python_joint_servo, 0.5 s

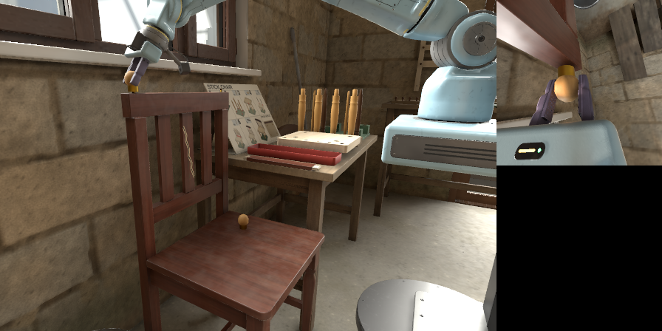R joints -20 60 16 54 -5 53 -67, 697 397 905, 15 47 -87, -96 28 -1, 32. Torso joints 483. Camera 115 872 892, 49 -83 -25, -86 -51 1
arm.servo_j([-0.350, 1.054, 0.288, 0.946, -0.081, 0.933, -1.177])
arm.gripper.move(0.032)
torso.move(0.483)

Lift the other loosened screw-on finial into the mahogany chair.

arm.servo_j([-0.314, 1.128, 0.371, 0.783, -0.182, 1.190, -1.503])
arm.gripper.move(0.000)
